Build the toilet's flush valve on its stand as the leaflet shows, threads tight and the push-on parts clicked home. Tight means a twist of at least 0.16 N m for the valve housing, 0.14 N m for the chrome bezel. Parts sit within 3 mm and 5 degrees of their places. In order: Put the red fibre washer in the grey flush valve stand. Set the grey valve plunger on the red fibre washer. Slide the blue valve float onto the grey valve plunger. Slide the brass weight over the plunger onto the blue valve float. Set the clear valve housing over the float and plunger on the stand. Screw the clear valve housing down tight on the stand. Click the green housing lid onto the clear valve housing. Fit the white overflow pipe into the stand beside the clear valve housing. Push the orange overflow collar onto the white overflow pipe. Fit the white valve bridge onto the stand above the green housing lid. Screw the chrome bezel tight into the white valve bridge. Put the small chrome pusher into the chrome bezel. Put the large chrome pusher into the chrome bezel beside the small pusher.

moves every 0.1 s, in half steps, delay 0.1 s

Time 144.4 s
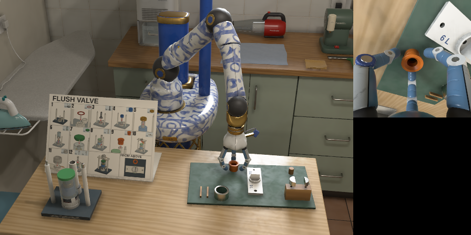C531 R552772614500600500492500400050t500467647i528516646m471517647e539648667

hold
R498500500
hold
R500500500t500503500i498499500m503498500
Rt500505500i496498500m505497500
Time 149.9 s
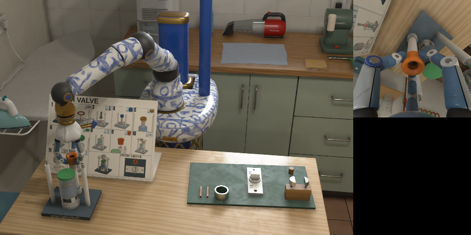C531 R411740580500600500494500400025t500480645i518511645m483510646e470658632

R500516500
hold
R500502500
hold
hold
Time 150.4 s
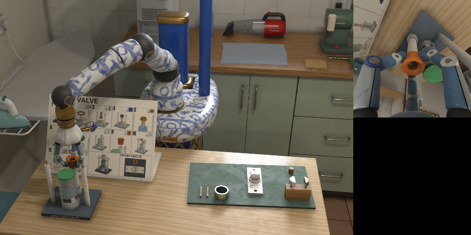C531 R410743580500600500494500400025t500480645i518511645m483510646e469659632

R502508500
R502514500
R500520500
R500526500t500529483i465479471m536477469
R500526500t500529482i465479472m537478469
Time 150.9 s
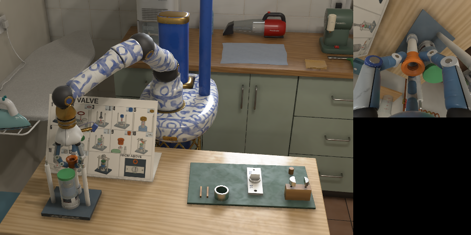C531 R410743580499600499494499400025t500481645i518512645m482510646e469659632

hold
hold
R502512500
R502504500
R502500500
R502500500
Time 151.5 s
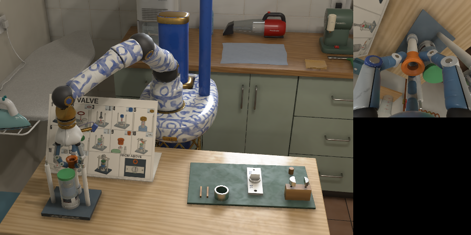C531 R410743580500600500494500400025t500481645i518511645m483510646e469659632

R502500500
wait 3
Rt500523488i472483481m530482479
R500502500t500508497i489494496m511493495
Rt500499500i500500501m500500501
Ri500501500m499500500
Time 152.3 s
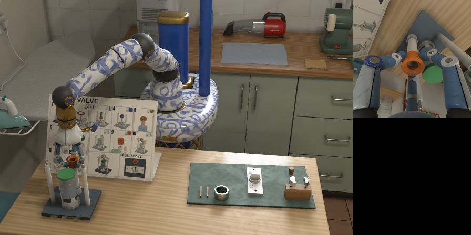C531 R411743580500600500494500400026t500480645i519511645m483510646e469658632

Rt500499499i501501499m499501499
Rt500499499i501501499m499501499
Rt500494500i505503500m494503500
R500498500t500490501i508504501m490505500
R500480500i506503501m492504500
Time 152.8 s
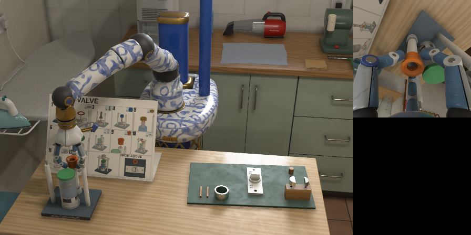C531 R411743580500600500494500400037t500474645i523514646m478513646e469659632

R504460499t500496501i503501501m497502500
R524444498500504500500
R547438491500510500500t500501501i499499501
R577462488500516500500t500503499i495497498m504498499
R597494486500520500500t500501500i498499499m501499500e566480506
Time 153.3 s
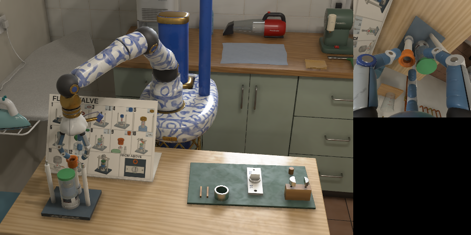C531 R418731578499600499489499401047t500469647i527516647m473516646e473654635

R608514488502520498500t500503500i496498499m502498500
R609520494502520498500t500506499i493496498m507496498
R606520502500522500500t500501500i499500500m501499500
R608520510500522500500t500505498i494497498m507496498
R608520514500520498500t500499501i503502502m498501502
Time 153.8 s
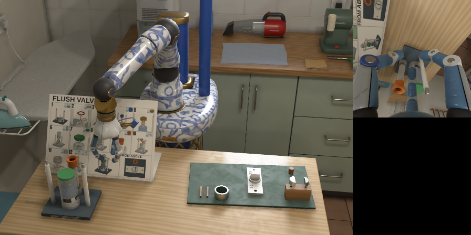C531 R447735577499600500470500405036t500473646i521512645m478513645e491648639

R607520515500520498500t500500501i502501502m499501502e560484527
R607520517502520498500t500500501i499499500m501500500
R609520516502520498500i500500501m500500501
R607520517500522498500
R608520514500522498500i501500501m500500501
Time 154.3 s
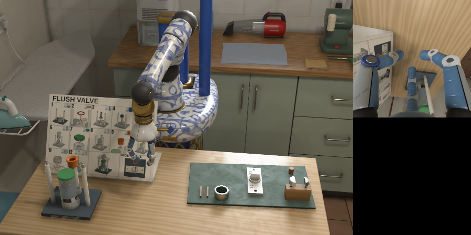C531 R476741581500600500452500412034t500475646i521512646m478513647e507644647

R608520514500520500500t500503499i496497498m504497498
R609522516502520500500t500502501i499499500m502499500e555506524
R609520516502520498500t500502500i496498499m504498499e555510522
R609520516500520498500t500500501i500500501m500500501
R607522517500520498500t500501500
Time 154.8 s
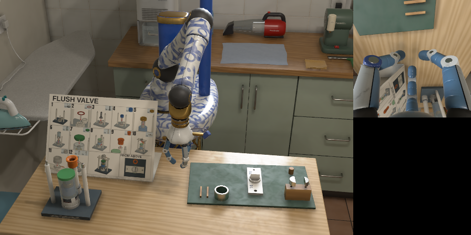C531 R505747585500600500436500424029t500477646i519511646m481511646e521644654

R607520517500520498500t500500501m499500500
R609520516500520498500t500501500i499500500m501500500
R609520516500520498500t500502500i498499500m502499500
R607520517500520498500t500504498i495497498m505497498e553528521
R607520517500520498500t500503500i498499500m502499500
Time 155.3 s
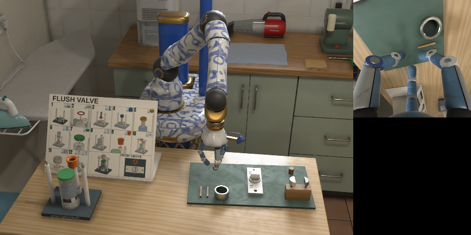C531 R534752590500600500422500437027t500478647i518511647m482511647e534648660

R609520518500522498500t500504499i496498498m504498498
R607522519500520498500t500500501i500500501m500500501
R603520515500518500500t500502499i497498499m503498499
R592520515502518498500t500505498i493496497m507496497
R563524511500512498500t500500501i501500501m499500501
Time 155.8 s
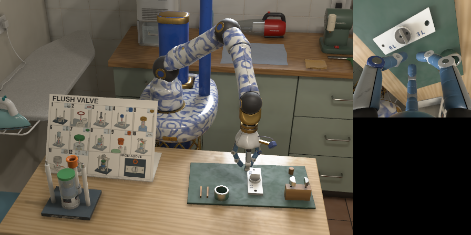C531 R563758594499600500411499454018t500482646i514508646m486508646e547658665

R532526506500506498500e521524504
R513516502t500497501
hold
R498500500i501501500m499501500
R498500500
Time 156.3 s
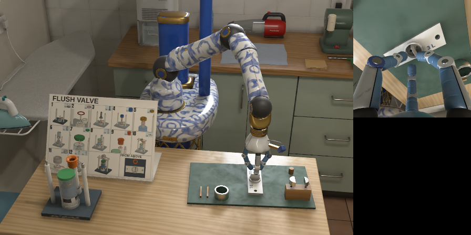C531 R570762595500600500409500458021t500481646i516509647m484509647e552663666

R500502500
R498512498
R497524496500502500500
R498528498
R498524498
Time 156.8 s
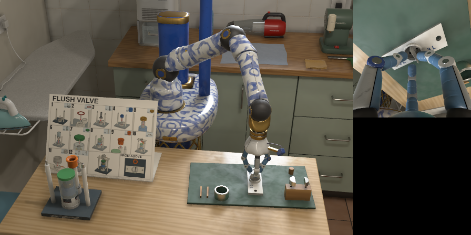C531 R569766595500600500409500458022t500481646i516509647m484509647e552664665

R498514500
hold
hold
hold
R502500500t500504500i496497500m504497500
hold
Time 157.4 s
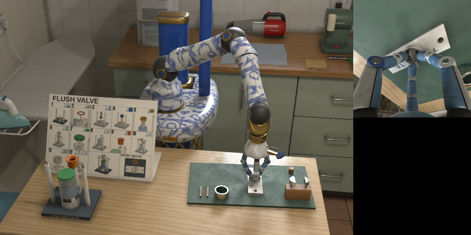C531 R569768595500600500409500458021t500482646i516509647m484509647e553666664

R502502500t500504500i495497500m505497500
Rt500504500i495498500m505498500
Rt500504500i495498500m505498500
Rt500504500i495497500m505497500
Rt500504500i500500499m505497499
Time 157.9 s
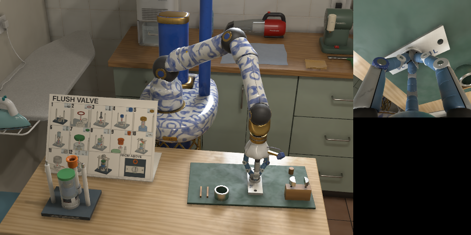C531 R570769595500600500409500458007t500488646i510506647m491506647e553666664

Rt500505500m505497499
R500498500t500501500i497498499m503499499
R498494498t500511493i481489489m516491489
R489486498500498500500t500522484i468481475m529483474
R477478496500494500500t500525481i466481468m532482468
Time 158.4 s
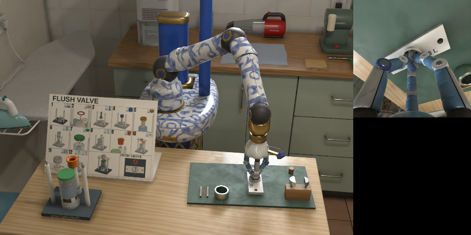C531 R569768594500600500409500458000t500492646i509505647m494503647e553666664

R449472489500486500500t500520487i471484477m527485477
R424468484500480500500t500521486i470483475m528485475
R407466481500476502500t500523483i467481470m531483471
R401466482500474502500t500526480i465480465m534481466
R399466480500474502500t500527479i464479463m535481464e454466484
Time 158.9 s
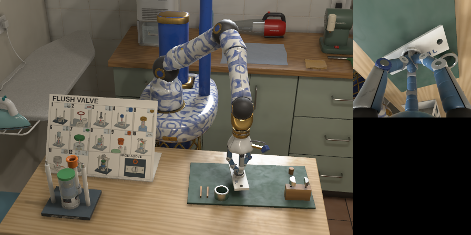C531 R551760591500600500417500444000t500493645i507504646m495502645e545657662

R399466480500474502500e454470484
R399466480500472502500e452472485
R399464480500472500500e450472483
R399464480500474502500
R401466480500474502500
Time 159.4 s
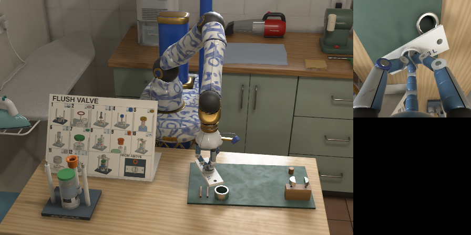C531 R524751586501600500435500424000t500494645i507504646m495502645e532649657

R401466482500474502500
R399466482500474502500
R399466480500474502500
R401466480500474502500
R401466482500474502500e456498480
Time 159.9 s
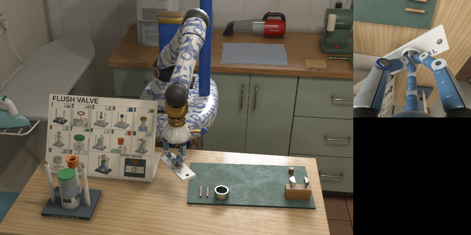C531 R497742581500600500455500410000t500494645i507504646m495502645e517644652

R399464482500474500500e457500479
R401466482500474500500
R401466482500472502500
R401466482500472502500
R399466482500474502500
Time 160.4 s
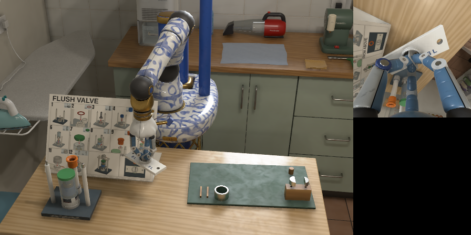C531 R470733576500600500480500402000t500494645i507504646m495502645e504644646

R401468482500474502500
R401468482500474500500
R401466482500474500500
R399466482498474502500
R403466482498474502500e440534471
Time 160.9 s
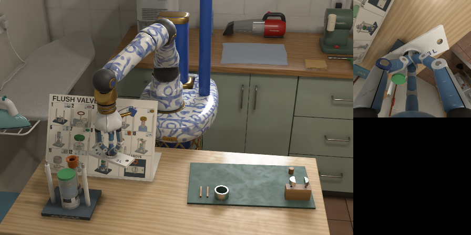C531 R443724571501600501504501400000t500494645i507504646m495502645e488648639

R403466482500472500500e431542470
R403468482500472500500e419550470
R401472482500474502500
R409486482498476502500
R424504486496478501500
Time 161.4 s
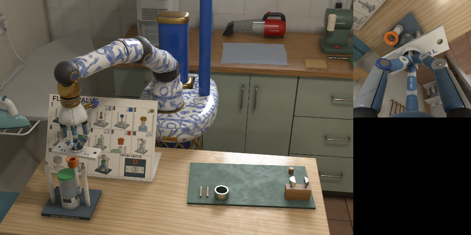C531 R417715566500600501529501404000t500494645i507504646m495502645e467661631

R451520491498486500500
R481528495
R497520496500500500500
hold
hold
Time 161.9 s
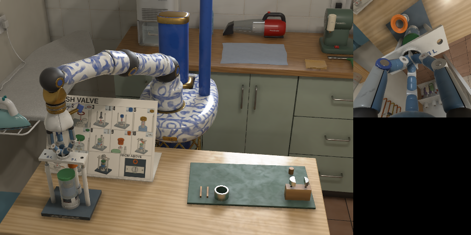C531 R408720564500600500537500407000t500494645i507504646m495502645e455672628

hold
hold
hold
R500508500500500498500
R500516498
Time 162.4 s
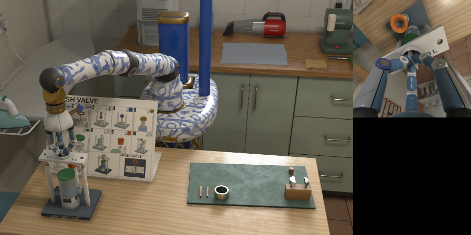C531 R408720564500600500537500407000t500494645i507504646m495502645e455672628

R500516498
R500512500
R500512500
R500516500
R500516500
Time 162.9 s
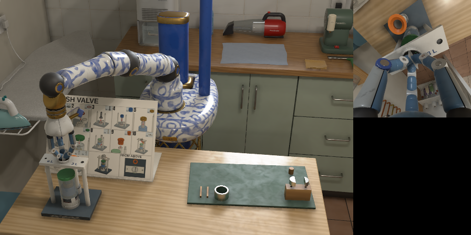C531 R408724564501600500537500407000t500494645i507504646m495502645e456672628

R500512500
hold
hold
hold
R500508500
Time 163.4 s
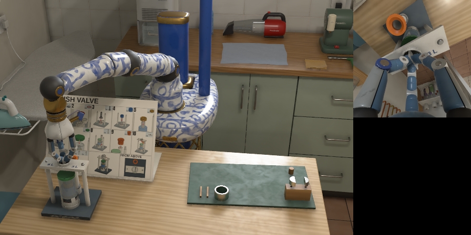C531 R408727564501600500537500407000t500494645i507504646m495502645e457672628

R500516500
R500522500
R500526500i464479464
R500526500
hold
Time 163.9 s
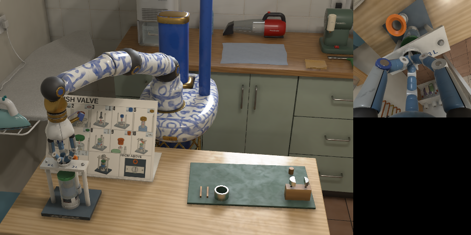C531 R408727564500600499537499407000t500494644i507504645m495502645e457671628

hold
R500516498
R500510498
R500504500
R500500500
R500498500
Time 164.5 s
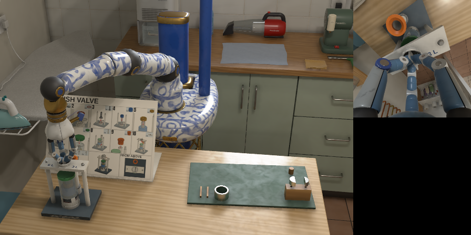C531 R408727564501600500537499407000t500494644i507504645m495502645e457671628

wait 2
R500502500t500514491i479488485m520489485
Rt500499500i499500500m501500500
Ri501500500m499500500
Rt500499500i501501500m499501500
Rt500499499i501501499m499501499
R502500500t500498499i501501499m499501499
R504484501t500491501i506504500m493505500
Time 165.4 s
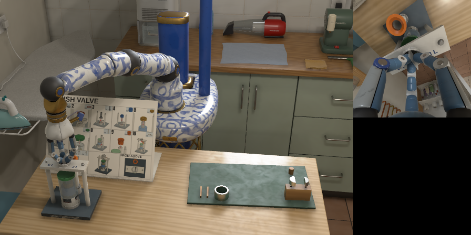C531 R408727564501600500537500407003t500491645i510505646m493503646e457672628

R511466502t500493502i504502501m495504501
R539462503500496500500t500489502i506504501m491507501
R570472505500492500500i503502500m493506501
R597494506500490498500i505503500m495508499
R605514509500488500500t500499500m499505499e591440518
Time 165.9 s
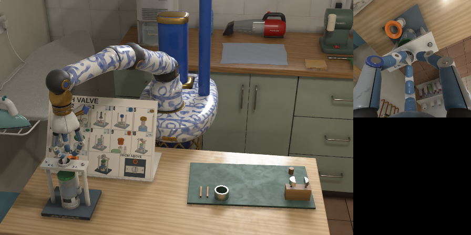C531 R415721564501600500540499408025t500478647i516509646m480508647e464664630

R605526509500486500500t500499500i504502500m499502500
R605526509500488500500t500498500i504502500m499501500
R606526511502488500500t500497500
R606526511502488500500i503502500
R605528509500488500500t500497500i503502500m498501500
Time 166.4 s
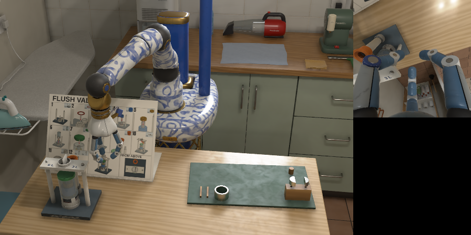C531 R444727567501600500550499414034t500475647i521512646m478513646e485651636

R605528509500488500500m498501500
R605526509502488500500t500497500i503502500m497502500
R607526508502488500500e550494515
R607528508500486500500t500496500i503502500m497502500e550496515
R607526508500486500500t500497500e543496514
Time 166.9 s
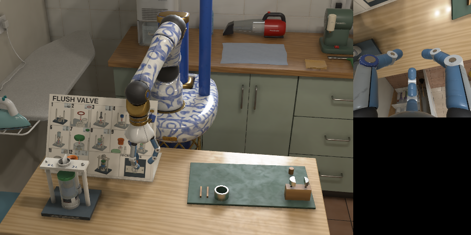C531 R473735569500600500560500420042t500471647i525515646m475515646e499646642

R605526509500488498500t500496500i503502500m497502500e541500513
R603528509500488498500
R605528509500488500500t500497500i504502500m496502500
R607526508500488500500i503501500
R607528508500488500500t500496500i504502500m497502500
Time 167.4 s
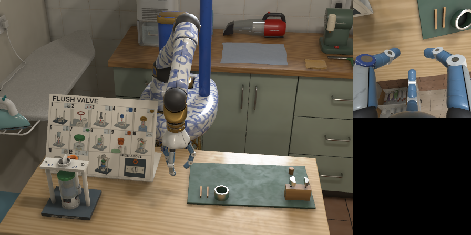C531 R502743572500600500569500428051t500466647i529517646m471517647e510646645

R606528511500488498500t500497500i502501500m498501500
R603532509500488498500t500496500i503502500m497502500
R597540508500488500500t500498500i502501500
R574556506500490500500t500498500i502501500m498501500e543532490
R552568505500494498500
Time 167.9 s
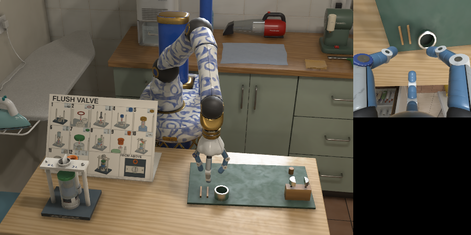C531 R530751574499600500577500436061t500461647i533519647m467519647e521651645

R525560503
R508544500m499500500
R500522500
hold
hold
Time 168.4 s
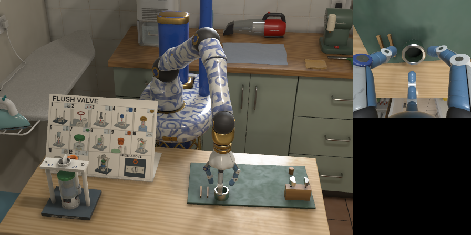C531 R537765575500600500578500438063t500460647i534520647m466520647e527658642

hold
R504514499
R506526501
R504528499
R500524500
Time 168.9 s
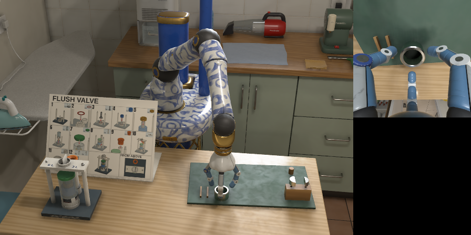C531 R538767575500600500578500438063t500460647i534520647m465520647e527659641

R500514500
hold
hold
hold
R498500500t500503500i498499500m502499500
R498502500t500505500i496498500m504498500
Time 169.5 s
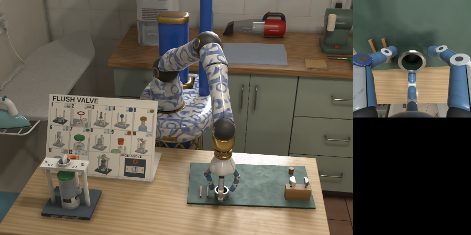C531 R538771575500600500578500438063t500460647i534520647m466520647e528661640

Rt500505500m504498500
Rt500505500i496497500m504498500
Rt500505500i496497500m504498500
Rt500505500i496498500m504498500
R500498500t500505500i496498500m504498500
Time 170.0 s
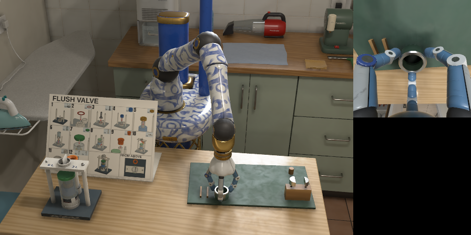C531 R538771575500600500578500438050t500468647i529516647m471517647e528661640

R500494500t500504499i495497499m505497499
R498478500500498500500t500512495i485491494m515491494
R492462500500496500500t500520492i475485488m525485488
R463452497500490500500t500522491i473484486m527484486
R432448494500480502500t500521491
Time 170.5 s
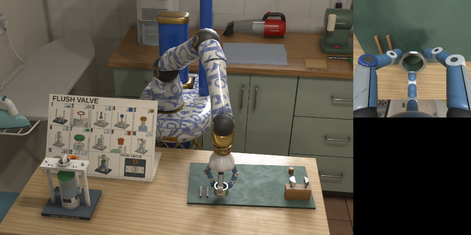C531 R536766574500600500580500440045t500471646i527516646m473516646e526658641

R411448492500474502500e454466506
R401454492500470500500e450470503
R397456491502470500500
R397456491502470502500
R397456491500468502500
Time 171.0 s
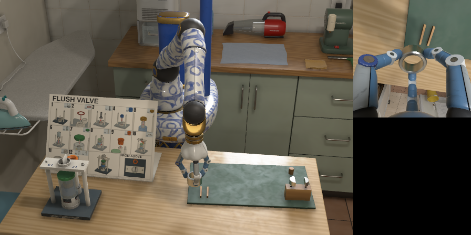C531 R511753572501600500593499462045t500471646i527516646m473516646e513649643

R397458493500468502500
R397458491500470502500
R399456491500470502500
R399456492500470500500
R397456493500470500500e457498496
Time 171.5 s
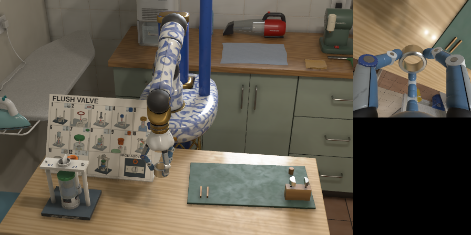C531 R484741570500600500600500491045t500471646i527516646m473516646e498645643

R397456491500470502500
R399458491500470502500
R399458492500468502500
R397458493500468502500
R399458492500470500500
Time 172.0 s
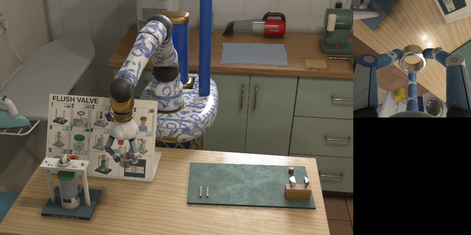C531 R456729568500600500598500520045t500471646i527516646m473516646e485645641

R399458492500470500500
R397458493500470502500
R399458492500470502500
R399458491498468500500
R400460490498468500500
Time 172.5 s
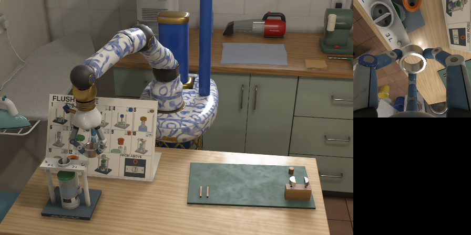C531 R428717565500600501588500547045t500471646i527516646m473516646e469653637

R405474493496472503500
R418494495497474505500
R446514496498484502500
R477528496500494500500
R495522497
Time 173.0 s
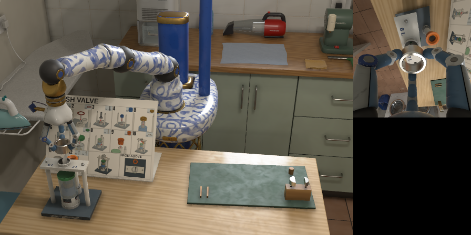C531 R408715564500600499576501565045t500471646i527516646m473516646e452670632

hold
hold
hold
R502508498
R501514496
R501516496502500500500
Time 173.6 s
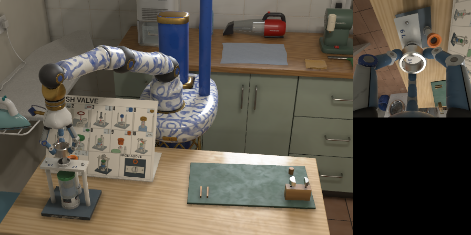C531 R408718564499600499576501565045t500471646i527516646m473516646e452670631

R500516498m526483486
R500522500
R500524500
R500522500
R500516498
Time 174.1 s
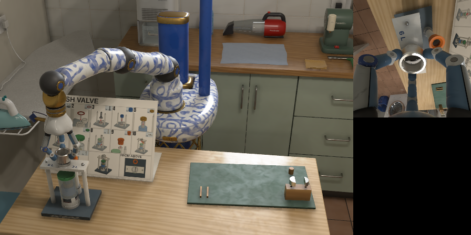C531 R408723563500600500576501565045t500471646i527515646m473516646e452670631

R500508500
R500502500500500500500
hold
hold
R500500498500520500500t500517493i478488490m521486490
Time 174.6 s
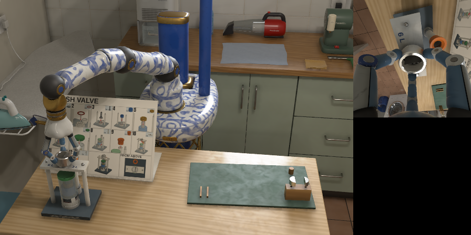C531 R408725563500600500576500565045t500471646i527515646m473516646e452670631

R500502498500544500500t500515495i481489492m518488492
R500502498498570500500t500513495i483491493m515489493
R500502498498590500500t500511496i485492494m514489494
R500502498500600500500t500510497i486493495m512490495
R500502498500602500500m511491496e510508490
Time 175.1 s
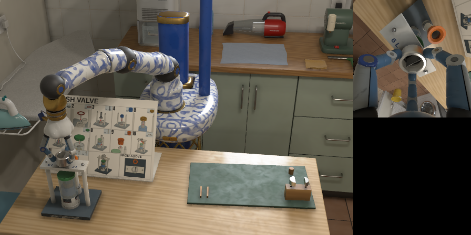C531 R408725563500600500597500523046t500470646i527515646m473516646e453670631

R500502498498602500500t500509497i487494496
R500502498498602500500m510491496
R500502498498602498500
R500502498498600498500i488495496m509492496
R500502498500600498500m509492497
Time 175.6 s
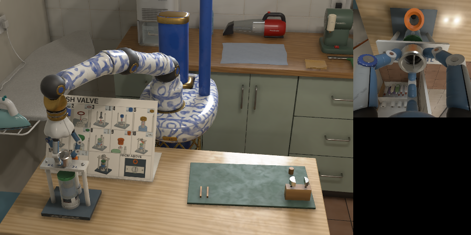C531 R408726563500600500575500434046t500469647i528515646m473516646e455671629

R499502496500602500500
R499504496498602500500
R500504498498602500500
R500502498498600498500
R500502498498600498500t500510497i489496497m510494496
